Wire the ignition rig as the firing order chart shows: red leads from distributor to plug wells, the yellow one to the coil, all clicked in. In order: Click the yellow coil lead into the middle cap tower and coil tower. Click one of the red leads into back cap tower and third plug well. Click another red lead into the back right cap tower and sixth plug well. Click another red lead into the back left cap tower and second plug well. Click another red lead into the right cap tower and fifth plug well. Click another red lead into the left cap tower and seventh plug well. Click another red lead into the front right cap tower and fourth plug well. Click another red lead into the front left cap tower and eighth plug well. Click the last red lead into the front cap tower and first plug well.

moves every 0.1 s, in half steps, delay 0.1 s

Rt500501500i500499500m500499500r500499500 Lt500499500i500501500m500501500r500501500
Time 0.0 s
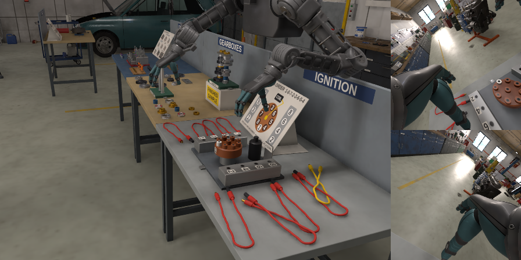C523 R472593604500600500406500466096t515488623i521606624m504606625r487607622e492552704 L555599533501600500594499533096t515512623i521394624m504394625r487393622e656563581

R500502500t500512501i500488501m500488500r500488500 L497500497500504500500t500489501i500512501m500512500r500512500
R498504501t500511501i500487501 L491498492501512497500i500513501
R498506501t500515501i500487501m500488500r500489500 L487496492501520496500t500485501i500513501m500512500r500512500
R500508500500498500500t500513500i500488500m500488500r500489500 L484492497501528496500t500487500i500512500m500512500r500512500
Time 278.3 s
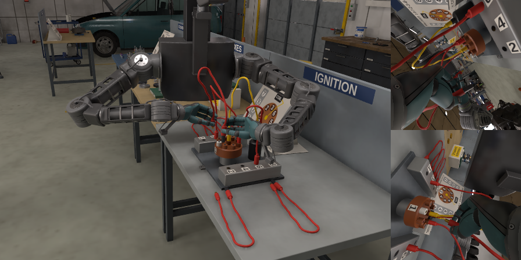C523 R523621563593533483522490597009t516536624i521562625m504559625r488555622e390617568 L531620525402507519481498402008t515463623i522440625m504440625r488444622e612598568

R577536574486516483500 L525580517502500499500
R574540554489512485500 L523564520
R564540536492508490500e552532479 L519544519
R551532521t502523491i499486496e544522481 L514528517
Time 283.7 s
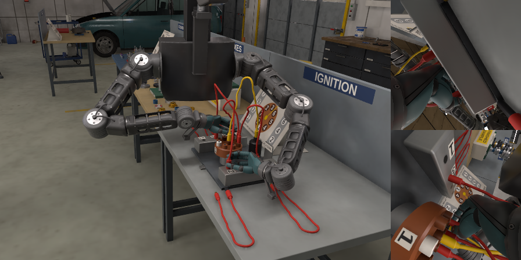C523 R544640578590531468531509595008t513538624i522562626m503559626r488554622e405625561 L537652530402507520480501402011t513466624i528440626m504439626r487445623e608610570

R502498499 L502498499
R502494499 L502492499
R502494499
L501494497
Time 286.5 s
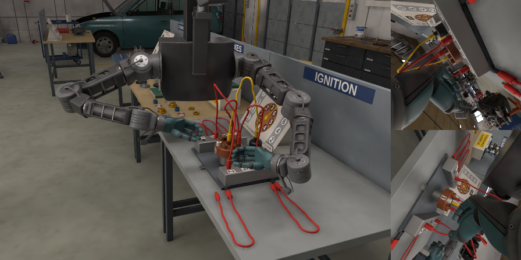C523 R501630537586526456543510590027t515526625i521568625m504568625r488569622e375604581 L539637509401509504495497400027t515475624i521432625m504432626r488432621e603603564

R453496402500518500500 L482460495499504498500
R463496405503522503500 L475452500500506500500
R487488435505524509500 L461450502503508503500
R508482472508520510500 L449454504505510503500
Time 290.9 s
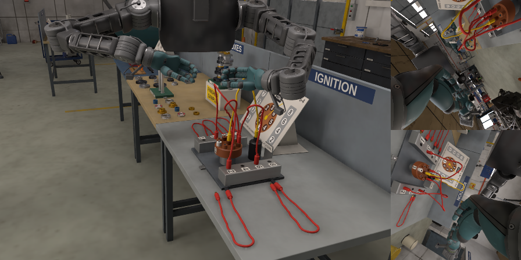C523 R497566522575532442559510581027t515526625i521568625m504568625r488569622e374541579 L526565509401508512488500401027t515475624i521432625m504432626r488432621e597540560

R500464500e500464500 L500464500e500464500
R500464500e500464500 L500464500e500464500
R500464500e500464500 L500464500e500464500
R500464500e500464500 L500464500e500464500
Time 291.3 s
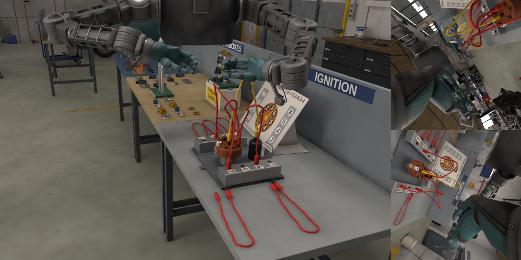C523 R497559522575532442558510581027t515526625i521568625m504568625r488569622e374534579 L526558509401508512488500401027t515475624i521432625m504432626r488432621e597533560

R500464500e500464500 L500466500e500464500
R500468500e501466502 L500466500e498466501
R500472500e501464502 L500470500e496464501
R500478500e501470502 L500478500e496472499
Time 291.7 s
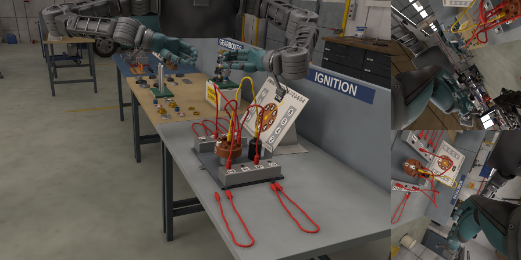C523 R497552522575532442558510581027t515526625i521568625m504568625r488569622e374526579 L526551509401508512488500401027t515475624i521432625m504432626r488432621e596525560

R500488500 L500490500e498484501
hold
hold
hold
hold
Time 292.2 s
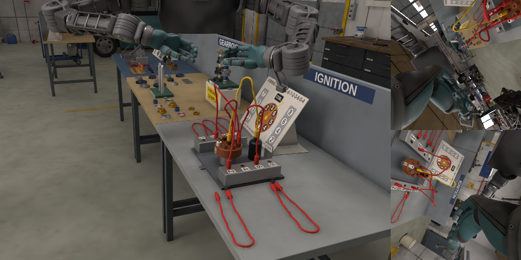C523 R497550522575532442558510581027t515526625i521568625m504568625r488569622e374524579 L526550509401508512488500401027t515475624i521432625m504432626r488432621e596523560

hold
B500500499
B500500495
B500500488
B500500481
B500500474
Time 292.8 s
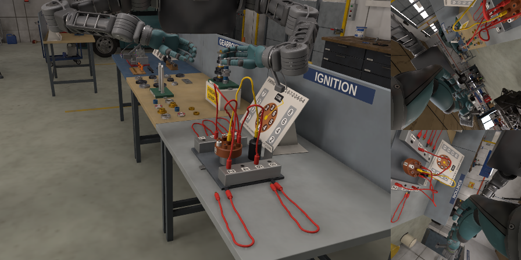C523 R494550522574532440560510579027t515526625i521568625m504568625r488569622e372524583 L524550509401508514486500401027t515475624i521432625m504432626r488432621e594523557

B500500467
B500500460
B500500454
B500500448
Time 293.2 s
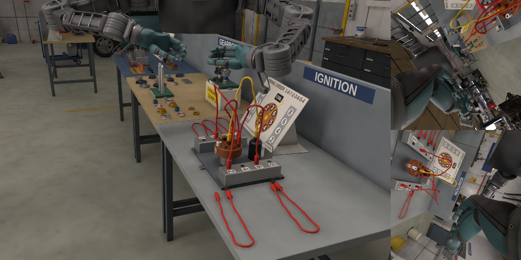C523 R483550524567532433568510573027t515526625i521568625m504568625r488569622e368524597 L511550507403508524476500403027t515475624i521432625m504432626r488432621e585523548

B500500442
B500500437
B500500432
B500500427
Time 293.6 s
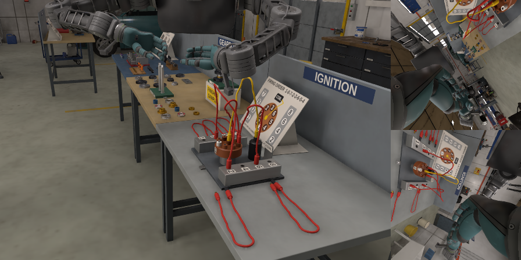C523 R465550529555532423579510561027t515526625i521568625m504568625r488569622e363524622 L490550508409508540460500408027t515475624i521432625m504432626r488432621e569523535

B500500423
B500500420
B500500417
B500500414
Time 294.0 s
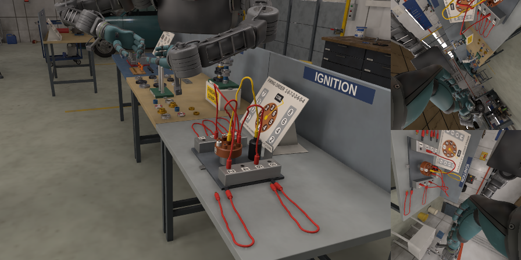C523 R443550539537532413590510542027t515526625i521568625m504568625r488569622e364524653 L463550514419508559441500419027t515475624i521432625m504432626r488432621e545523523

B500500411
B500500410
B500500409
B500500409
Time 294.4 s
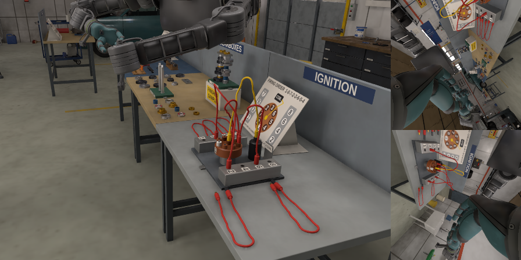C523 R422550557515532406598510519027t515526625i521568625m504568625r488569622e373524687 L434550528436508577423500436027t515475624i521432625m504432626r488432621e516523516

B500500408
B500500409
B500500410
B500500413
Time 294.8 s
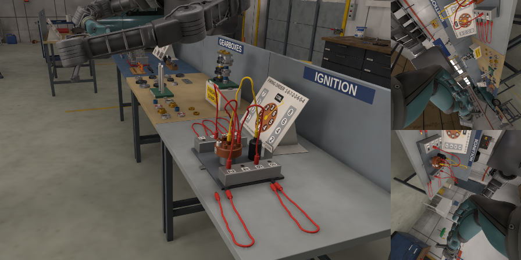C523 R405550581490532406599510493027t515526625i521568625m504568625r488569622e391524719 L409550549458508591409500458027t515475624i521432625m504432626r488432621e485523517

B500500415
B500500417
B500500420
B500500424
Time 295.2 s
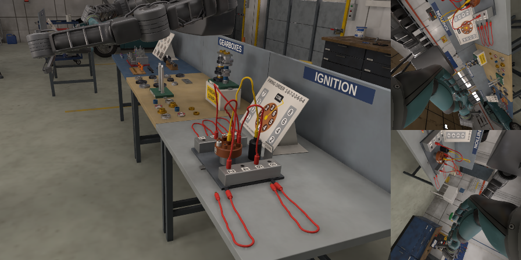C523 R395550606468532411595510470027t515526625i521568625m504568625r488569622e413524743 L392550574481508598402500481027t515475624i521432625m504432626r488432621e458523525

B500500429
B500500434
B500500439
B500500444
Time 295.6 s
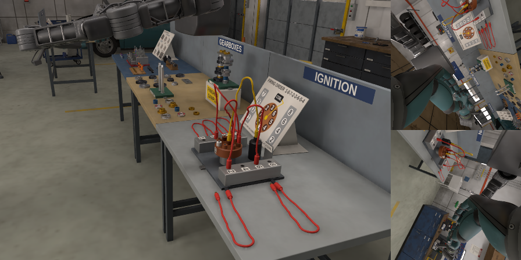C523 R391550630450532420586510450027t515526625i521568625m504568625r488569622e436524758 L381550600502508600400500502027t515475624i521432625m504432626r488432621e438523535

B500500450
B500500456
B500500462
B500500469
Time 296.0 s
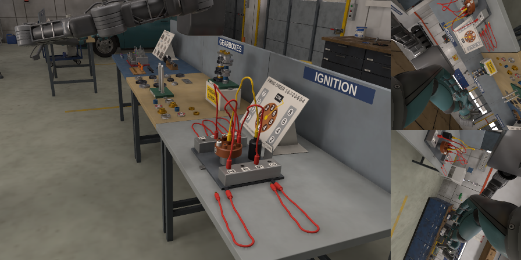C523 R391550643441532426580510440027t515526625i521568625m504568625r488569622e452524766 L378550614514508599401500514027t515475624i521432625m504432626r488432621e426523545

B500500476
B500500483
B500500490
hold
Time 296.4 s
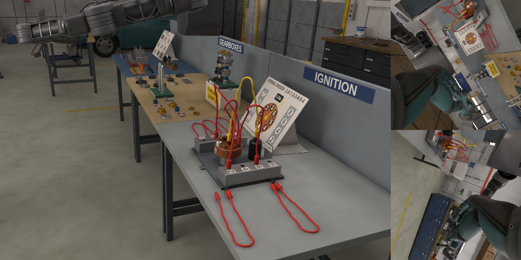C523 R392550651436532430576510435027t515526625i521568625m504568625r488569622e459524769 L377550622520508598402500520027t515475624i521432625m504432626r488432621e422523549

hold
hold
hold
R503502489499502496500t500499500 L511502507t500499501i500501501m500501500r500501500
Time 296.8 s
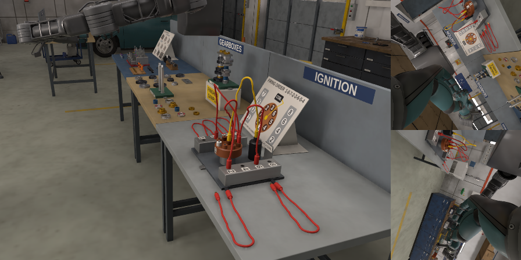C523 R392550651436532430575509435027t515526625i521568625m504568625r488569622e459524769 L377550623520508598402500520027t515474624i521432625m504432626r488432621e422523549

R506506475497506490500 L525506513t501497500i500501500m500502499
R508522468494510483500 L539516510t501500500i500499500m500501500
R510538472494516475500 L549524503496500501500t500499500i500501500
R517556475492520469500 L560534497490502508500
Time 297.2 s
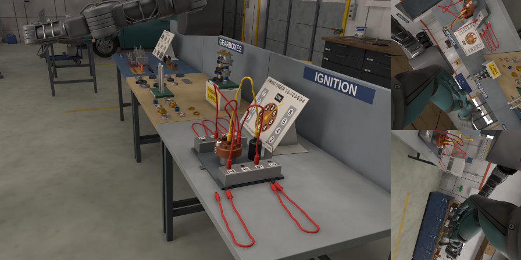C523 R393555646435537434571499430028t515525625i521568625m504568625r488569622e457527767 L384552624520509598402500520025t515473624i521432625m504433625r488433621e424525542

R526564477493522466500 L567540493481502513500i500501500
R536574480493522466500 L570544490477502514500
R540576481493522466500 L572546487475502514500
R549580482493524466500 L573548487473502515500e526480450
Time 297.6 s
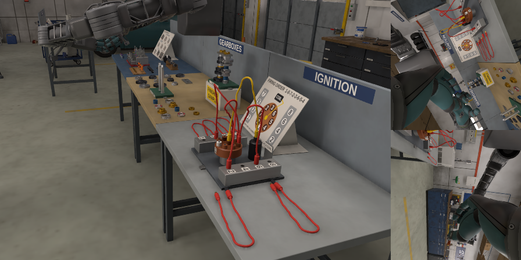C523 R400569642436549441557480421028t515525625i521568625m504568625r488569622e457531766 L398562623520525595403494522024t515473624i521433625m504433626r488433621e430524530

R552578485496524468500 L573548487473502515500
R553572487496522470500 L567546486475500513500
R551566488498520473500 L561542488478498511500
R553566489496520474500e468490487 L560542489478498511500
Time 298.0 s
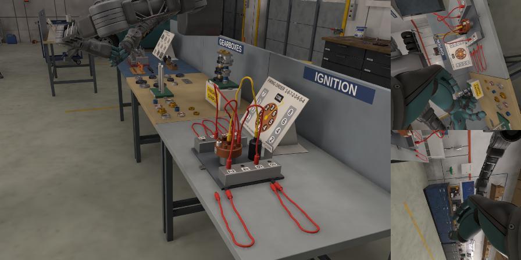C523 R411584639439561450538467414028t515525625i521568625m504568625r488569622e453529764 L411572620516543589403489523024t515473624i521433625m504433626r488433621e436521521

R560574491497524472500e482514485 L565546487477498512500
R575584492498526467500e496538482 L573552487474496511500
R580582488498528469500e498546480 L578554487474494511500
R581580490498528469500e505554477 L576556488474494511500
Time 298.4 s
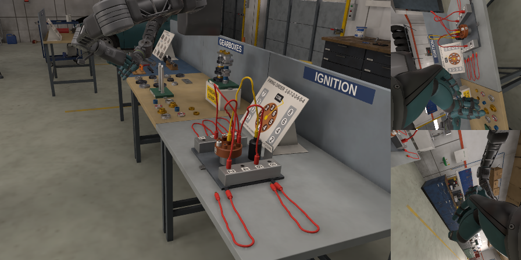C523 R424600637445572458515459410028t515525625i521568625m504568625r488569622e451535761 L425583617510558581404485523024t515473624i521433625m504433626r488433621e440519515

R587578490499528471500e513560475 L576556488474494511500
R590576492499528471500 L576556488474492511500
R591572489499528471500 L576554488473490509500
R594570490500530473500 L576556488475490506500
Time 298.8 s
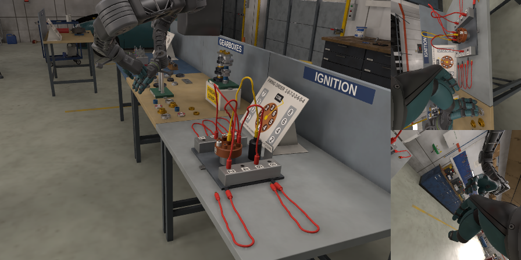C523 R442616636454583468488458410028t515525625i521568625m504568625r488569622e455548756 L440595615501573569404482520024t515473624i521433625m504433626r488433621e443518513

R596566492498530473500e539568466 L575556490475490506500e494502506
R600564490498530473500e543566465 L575558490475490506500e487504513
R598560491498530475500e549562463 L573558493475488506500
R600558490500532475500e558560460 L573558493475488502500
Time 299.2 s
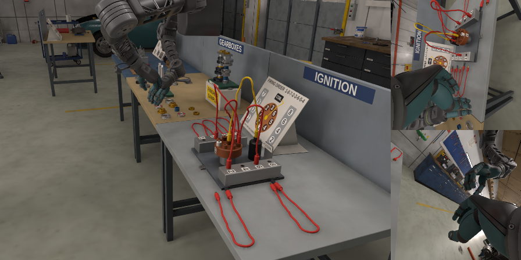C523 R465631634465591476459462417028t515525625i521568625m504568625r488569622e464561749 L457608612492585553403481515024t515473624i521433625m504433626r488433621e441519515

R603554492500532475500e564556458 L576558494475486502500
R604552491499532477500e569554459 L574560495475486502500e495556525
R607550492499532477500e574548457 L575562497475486500500e504572526
R609546492499534477500e577542454 L575564499474484498500e503574535
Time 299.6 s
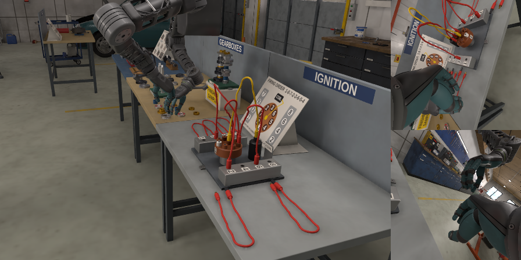C523 R487641633476595482435471430028t515525625i521568625m504568625r488569622e478572740 L472621611488592536402484509024t515473624i521433625m504433626r488433621e440529520

R607542492501536477500e579536453 L574564501474484498500e496568546
R604538491501536479500e581530451 L572566502473484496500e503572547
R607536492499534479500e581524452 L573566505473484494500e526586540
R607532492499534479500e581516452 L572568508472484492500e535590541
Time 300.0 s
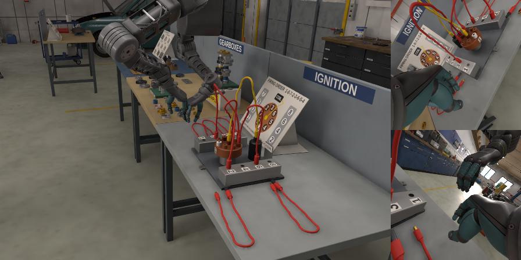C523 R506648631486598486418480446028t515525625i521568625m504568625r488569622e494578730 L485633611488597520401487502024t515473624i521433625m504433626r488433621e441544529

R603530494499536479500e581512451 L573570512472482492500e533584548
R598524491500538481500e580506449 L571570517473482490500e526574561
R594524492500536481500e578500449 L571574523473484488500
R589522494501534483500e570496452 L567574531475484487500
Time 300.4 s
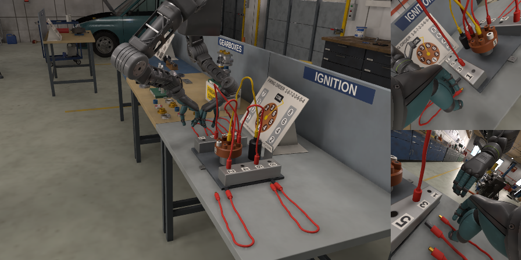C523 R526654630496599488405493469028t515525625i521568625m504568625r488569622e511580720 L500648613494600499401494492024t515473624i521433625m504433626r488433621e447560541

R575524497501528485500 L561570539475484487500
R553526495501520489500 L548560543482488489500
R531526498 L535546541489494493500
R513522500 L521530531
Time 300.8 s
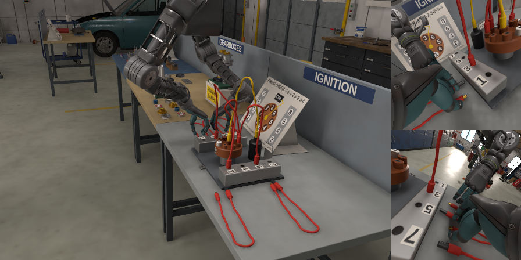C523 R539659629502599489401500483028t515525625i521568625m504568625r488569622e520579713 L511660621502599485401500484024t515473624i521433625m504433626r488433621e454571555

R504512499 L507514516499498498500
hold
L499500498500500500500
hold
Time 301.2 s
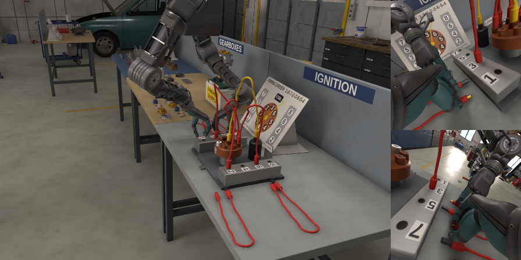C523 R539660629502599489401500483028t515525625i521568625m504568625r488569622e520579712 L512662623503599484401500484024t515473624i521433625m504433626r488433621e456573557

L500500500
L497510499
L497524497503500501500
L501532496
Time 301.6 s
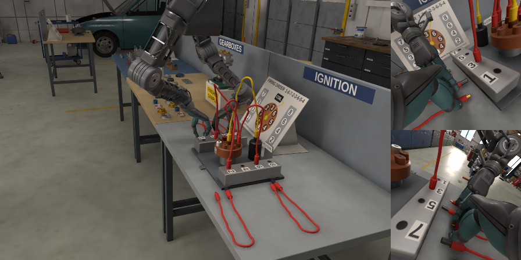C523 R539660629502599489401500483028t515525625i521568625m504568625r488569622e520579712 L512664622502599485401500484024t515473624i521433625m504433626r488433621e456573557

L502532493
L501526496
L499518498
L500510500
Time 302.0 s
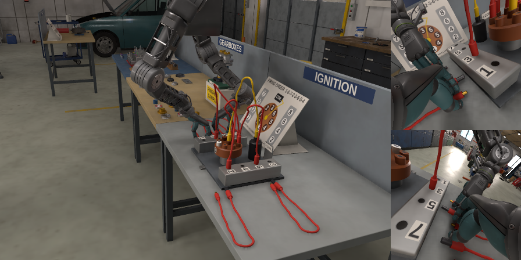C523 R539660629502599489401500483028t515525625i521568625m504568625r488569622e520579712 L512670621502599486401500484024t515473624i521433625m504434625r488433621e458575558

hold
L497504499
Lm500498501
hold
Lt500495500i500505500m500503501r500504500
L497506499
